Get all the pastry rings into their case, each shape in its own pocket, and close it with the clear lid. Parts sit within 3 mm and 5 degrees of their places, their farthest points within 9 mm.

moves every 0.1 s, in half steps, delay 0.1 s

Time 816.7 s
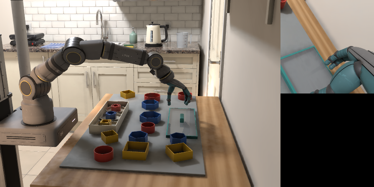C516 R538603561500600500599500516060t513503605i518575605m504576605e436545546

B501431499
B501428499
B501429499
B501431499
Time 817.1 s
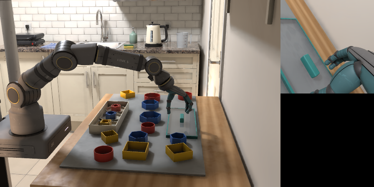C516 R535603530499600500599500516060t513503605i518575605m504576605e432545512

B501436499
B501442499
B500452499
B500463499
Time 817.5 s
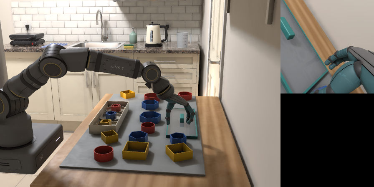C516 R532603505500600500599500516060t513503605i518575605m504576605e429545489

B500475500
B500487500
hold
hold
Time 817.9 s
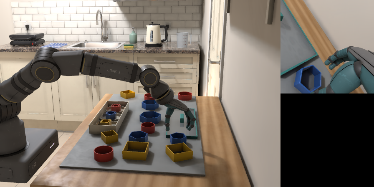C516 R531603495500600500599500516060t513503605i518575605m504576605e429545482

hold
hold
R501510504
R501520508500498498500
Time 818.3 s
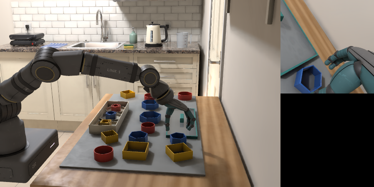C516 R531603496500600500599500516060t513503605i518575605m504576605e429545482

R501530510
R501534508
R501534504
R500534502
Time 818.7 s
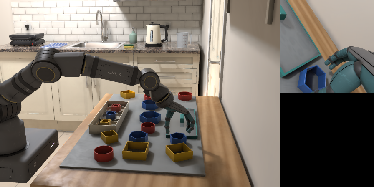C516 R531607497500600500599500517060t513503605i518575605m504576605e429545482

R500530500
R500522500
R500514498
R500506498
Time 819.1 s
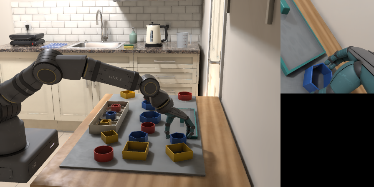C516 R531612498500600500599500517060t513503605i518575605m504576605e430547482

hold
hold
hold
Rt500505500i500495500m500495500
hold
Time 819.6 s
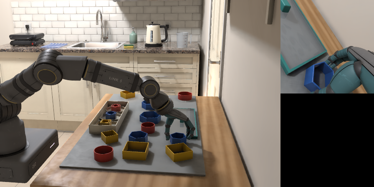C516 R531613498500600500599500517060t513503605i518575605m504576605e430547482

Ri500495500m500495500
Rt500504500i500496500m500496500
Rt500501500i500499500m500499500
Rt500506500i500496500m500498500
Rt500508500i500495500m500498500
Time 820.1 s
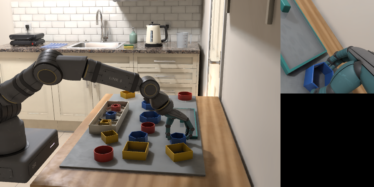C516 R531612498500600500599500517048t513508605i518569605m504570605e430547482

hold
R500486500t501508499i499494499m500496499
R500464500
R491438507500496500500
R473420524500488500500i500495500
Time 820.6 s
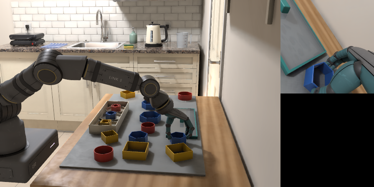C516 R532611498500600500599500517047t513509604i518568605m504569605e430546482

R447424545500478500500
R422446569500472500500
R402470585500466502500
R393488594500464502500
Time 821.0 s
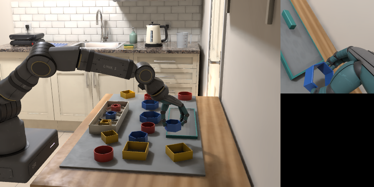C516 R524600504501600500596499527047t513509604i518568605m504569605e422537483

R388496597500464502500
R388500597500464500500
R386500597500464500500
R388500597500464500500e442466505
